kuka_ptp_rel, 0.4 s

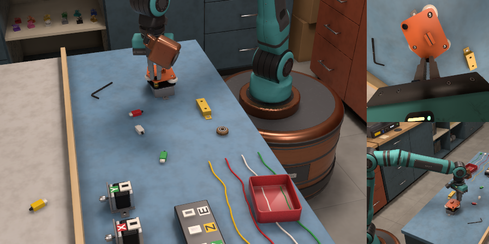R joints 3 9 98 1 73 -38, 745 -24 74, 0 1 -100, -57 82 1, 9. Camera 1587 763 698, -64 -52 -57, -62 78 -2

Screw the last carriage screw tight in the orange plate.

PTP_REL {A1 0.01, A2 -0.14, A3 0.18, A4 0.08, A5 -0.24, A6 46.11}
GRIP(0.4)
